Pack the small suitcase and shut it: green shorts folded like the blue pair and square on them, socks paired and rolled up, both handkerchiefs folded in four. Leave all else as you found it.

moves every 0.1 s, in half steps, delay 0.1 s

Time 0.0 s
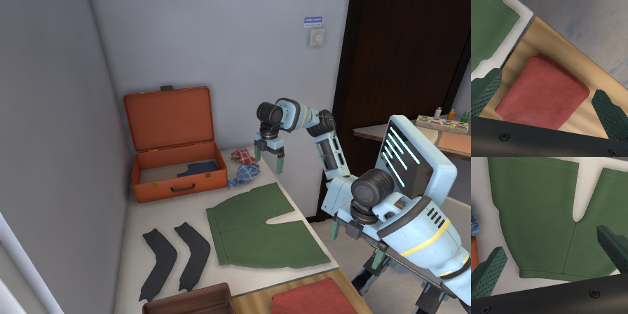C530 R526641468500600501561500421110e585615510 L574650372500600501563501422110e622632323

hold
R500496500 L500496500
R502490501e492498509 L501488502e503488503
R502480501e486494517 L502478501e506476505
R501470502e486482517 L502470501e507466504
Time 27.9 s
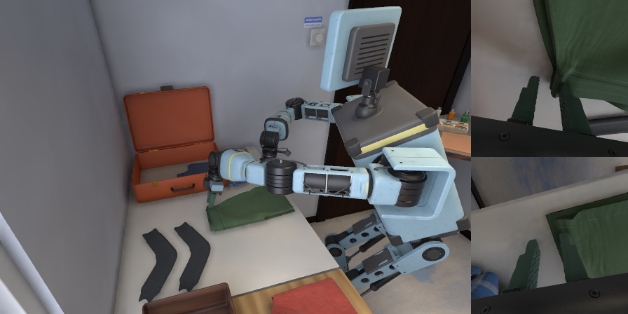C530 R535689514501600493525493403025e574624583 L465688471475596490526497404026e531619421

R498476513509500501500 L501482516502502501500
R499470509506500500500 L499480511502500501500
R500472506504500501500 L500480506502500501500
R501476504502500501500 L501484504
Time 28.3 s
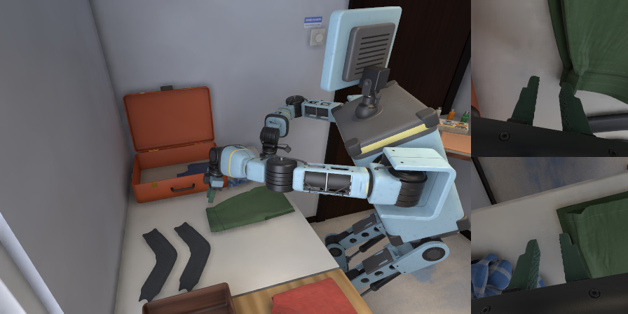C530 R534684516500600499525498403025e573620583 L465684473473596492526499403026e531617421

R501484502502500501500 L501490502
R501492502 L501496502
L500498500502500499500
R500500500
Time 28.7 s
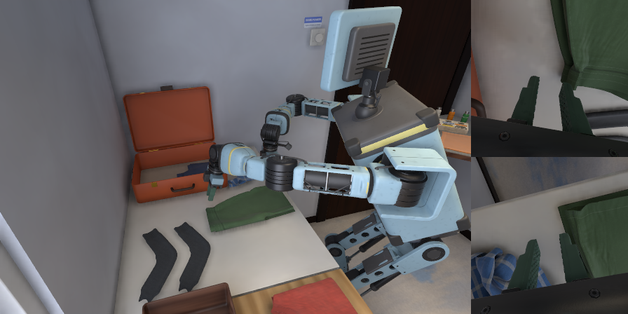C530 R535681516500600500525500403025e573619583 L466683474473596493526500403026e531616421

hold
hold
hold
R500494500500494500521 L514480498499504498518
R500486500500490500500 L532456494500508494500
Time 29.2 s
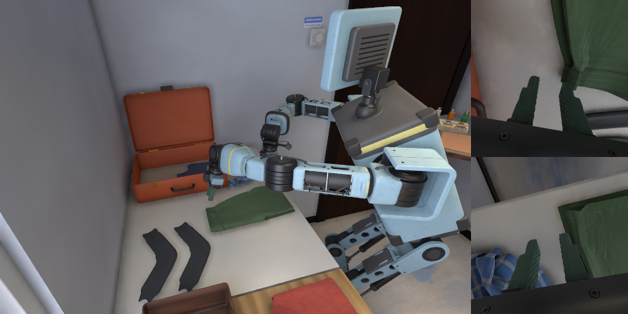C530 R535681516500600500526500403026e573619583 L466682474474596493525500403026e530615419

R498480501500486500500 L548438487501512491500
R498480501500482500500 L561434481501512491500
R496480501500480500500 L570434475501514489500
R496480501500480500500 L575440471502514487500
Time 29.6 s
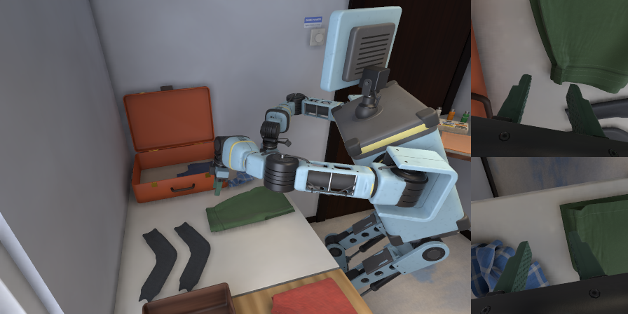C530 R534677516500600500537500407046e573617583 L477669471478598496517500401044e528605405

R496482501500478500500e497484497 L582446467502514487500
R496484501502478499500 L585454464501514489500
R496486501500478500500 L588462461501514489500
R496488501500478500500 L588468459500516487500e512474438
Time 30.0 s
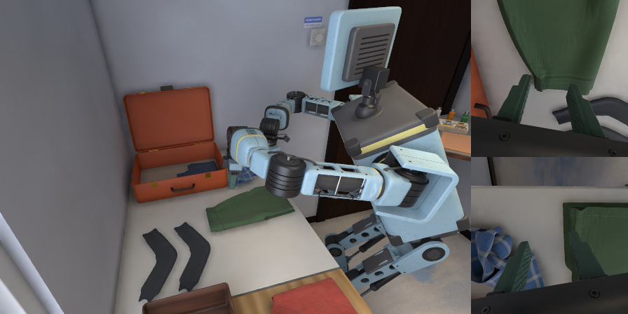C530 R533674517500600500552500414046e573615583 L494658463486599499506500400044e530599390

R495490504500478500500 L588474454499516490500
R495492504500480500500 L588478452499514490500
R495494504500480500500 L589480450499514490500
R496494501500482500500 L587482450499514490500
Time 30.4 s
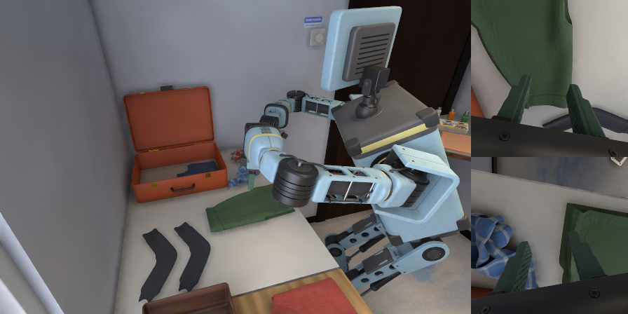C530 R532672517500600500565500424046e573614583 L513652453493600500495500400044e533595376

R496494501500482500500 L589486448500512492500e524488442
R494494502500482500500 L584490447498512492500
R496496501500486500500 L569494458498510492500
R498498501500492500500 L549496470500506494500
